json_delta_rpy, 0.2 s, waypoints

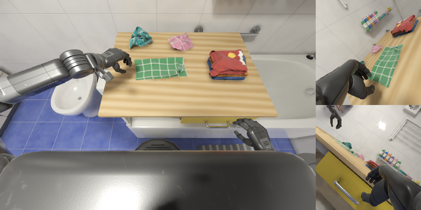R 211 -370 812, 62 16 -77, 74 21 64, 36, tips 15 21 124, 21 72 125, 4 72 125, -12 73 122, -27 75 109. L 478 151 923, 28 -19 -94, -77 53 -34, 24, tips 15 -27 125, 21 -66 126, 4 -66 125, -12 -67 121, -28 -69 109. Base. Head 0 62. Camera 75 0 1351, 43 0 -90, 0 -100 0

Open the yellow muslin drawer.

{"right": {"position": {"x": -3.1, "y": 18.6, "z": -24.0}, "rotation": {"roll": 1.1, "pitch": -3.4, "yaw": -8.9}, "grip": 0.36, "thumb": {"thumb_x": 0.2, "thumb_y": -0.1, "thumb_z": 0.0}, "middle": {"middle_x": 0.0, "middle_y": -0.2, "middle_z": 0.0}, "ring": {"ring_x": 0.0, "ring_y": 0.1, "ring_z": 0.0}, "little": {"little_x": 0.1, "little_y": 0.2, "little_z": 0.0}}, "left": {"position": {"x": 0.2, "y": 0.0, "z": 0.0}, "rotation": {"roll": -0.5, "pitch": -0.2, "yaw": 0.2}, "thumb": {"thumb_x": -0.2, "thumb_y": 0.4, "thumb_z": 0.5}, "index": {"index_x": 0.1, "index_y": -0.3, "index_z": 0.1}, "middle": {"middle_x": 0.0, "middle_y": 0.1, "middle_z": 0.0}, "little": {"little_x": 0.1, "little_y": -0.1, "little_z": 0.0}}, "base": {"forward": -0.6, "left": -0.1, "turn_left": 0.0}}
